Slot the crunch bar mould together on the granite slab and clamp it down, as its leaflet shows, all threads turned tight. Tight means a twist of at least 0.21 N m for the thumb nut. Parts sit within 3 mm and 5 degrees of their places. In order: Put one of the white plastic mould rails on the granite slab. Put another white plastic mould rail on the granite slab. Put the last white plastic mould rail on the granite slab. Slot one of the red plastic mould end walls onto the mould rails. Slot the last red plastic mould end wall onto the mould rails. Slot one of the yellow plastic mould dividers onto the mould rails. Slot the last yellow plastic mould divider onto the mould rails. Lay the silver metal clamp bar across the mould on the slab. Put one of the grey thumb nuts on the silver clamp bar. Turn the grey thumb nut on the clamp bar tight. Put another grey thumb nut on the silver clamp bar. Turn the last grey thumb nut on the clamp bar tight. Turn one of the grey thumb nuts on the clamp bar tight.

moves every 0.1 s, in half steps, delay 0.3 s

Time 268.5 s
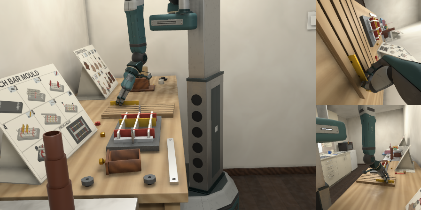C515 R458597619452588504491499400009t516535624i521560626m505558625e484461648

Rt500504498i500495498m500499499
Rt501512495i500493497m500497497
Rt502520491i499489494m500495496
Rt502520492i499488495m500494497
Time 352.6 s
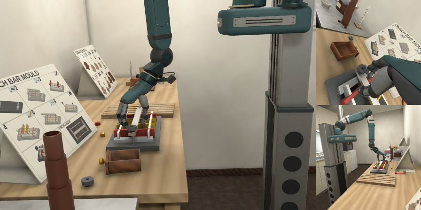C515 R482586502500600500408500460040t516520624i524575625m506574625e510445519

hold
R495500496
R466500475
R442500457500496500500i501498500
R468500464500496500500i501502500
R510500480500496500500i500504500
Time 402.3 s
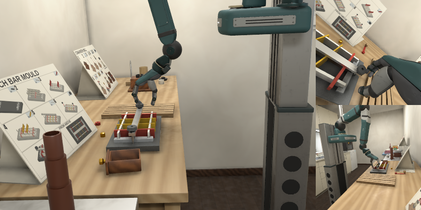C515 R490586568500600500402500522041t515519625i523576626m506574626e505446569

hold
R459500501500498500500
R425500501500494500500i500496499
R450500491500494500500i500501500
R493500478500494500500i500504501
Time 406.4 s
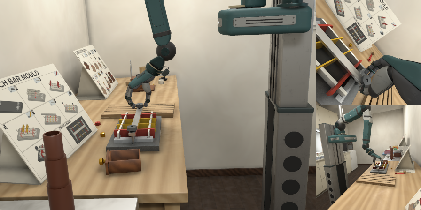C515 R483586562499599514400500495032t516524624i524572625m506571625e504446561

R500500500500500500500
Rt500501500
Rt500507500i500495500m500496501
hold
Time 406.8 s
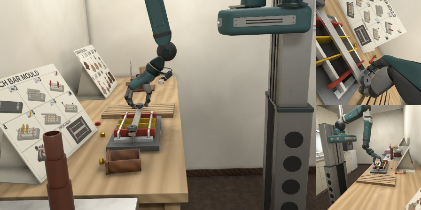C515 R483586562497598520401500485036t515521625i524572625m506572625e504446560

Rt500506500i500495500m500495500
R497500500t500500499i500495500m500494500
Ri500495500m500499500
R500500500i500494500
Rt501510498i500497499m500496498
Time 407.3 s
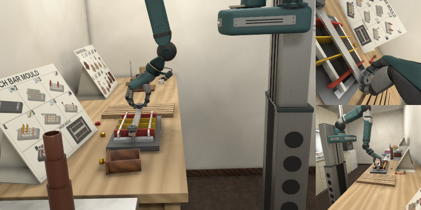C515 R484586562497598520401500485027t515526625i524567626m506569626e504446560

Rt502523494i499492497m500489496
R502500501498502499500t502525493i498490496m500488495
R499498502491512498500t503526492i498489496m499488495
R497498503483524498500t503527491i498488496m499486495
R499498504479530500500i498488496
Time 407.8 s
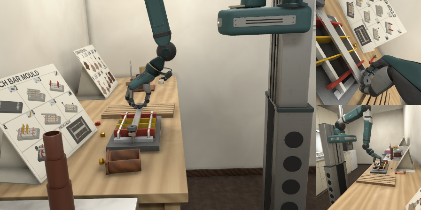C515 R483586562497598520401500485024t515526624i524564626m506567625e504446560

R499498504479532500500t505531488i497486495m499485494
R500498506480532501500t507534486i497485494m499483492
R500498506479530503500t509536485i497484494m499481492
R502500507480532504500
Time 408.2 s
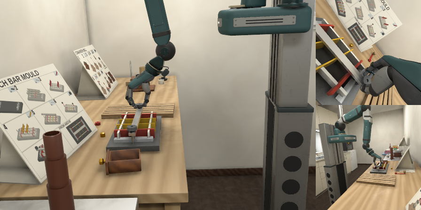C515 R483586562500600510400500500023t512527624i524563625m506567625e504446562

R502500507479532506500t510536485
R502500507479532506500
R503500505481530507500
R503500505488518505500
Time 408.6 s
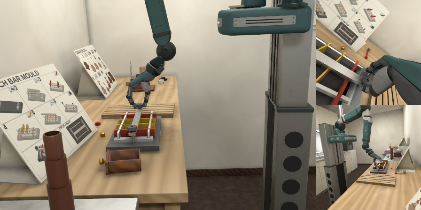C515 R483586562499600494403500524022t511528624i524562625m506567625e504446563

hold
hold
R502500501t510536484
hold
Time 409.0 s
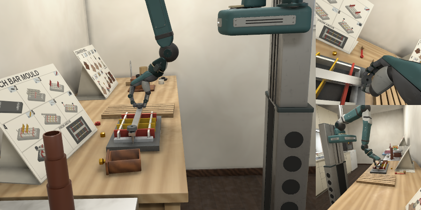C515 R483586562492598482409500542022t512528624i525562625m506567625e504448565

hold
Rt506534485i496484493
Rt504529489i497486495m500484494
Rt502513497i499494498m500493498
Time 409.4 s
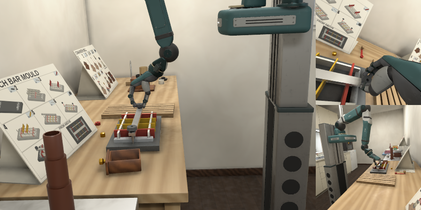C515 R483586562491598482409500542021t516529624i524562625m506567625e504448565

Rt500499500i501501500m500501500
Rt500497500i500503500m500503500
Rt500496500i500504500m500504500
Rt500495500i499507500m500505500
Rt499497500i499507500
Rm500499500
Ri500501500
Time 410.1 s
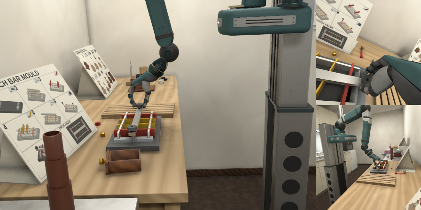C515 R483586562492598481409500542028t516525624i525566625m506570625e504448565

Ri500499500
Rm501499500
hold
hold
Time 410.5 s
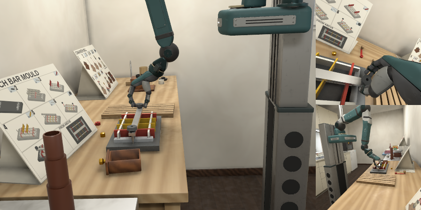C515 R483586562492598481409500543035t515522624i524572625m506572625e504448565

R499498502511484496500
R498498499522466493500
R500498494533450492500
R498500493541438493500
R498500493541442496500
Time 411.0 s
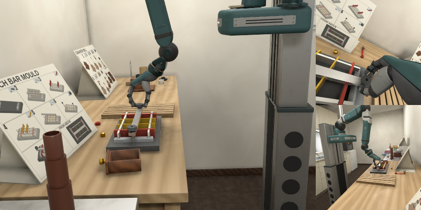C515 R483586563493599485408500538033t515522624i524571625m507571625e504447565

R501500493533454499500
R502500494518472500500
hold
hold
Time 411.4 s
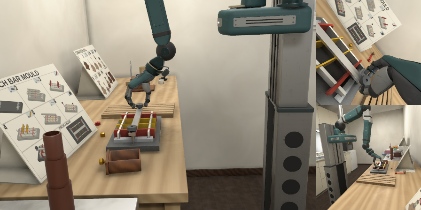C515 R483586562499599515400500493033t515522624i524571625m507571625e504446562

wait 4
R498500499
hold
R500500500
hold
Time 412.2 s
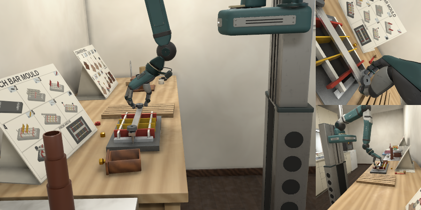C515 R483586562497598520401500485033t515522624i524571625m507571625e504446560

Rt500504500i500495500m500495500
hold
Rt500504500i500495500m500495500
Rt500499500i500495500m499500500
Ri500495500
Rt500506499i499497499m500496499
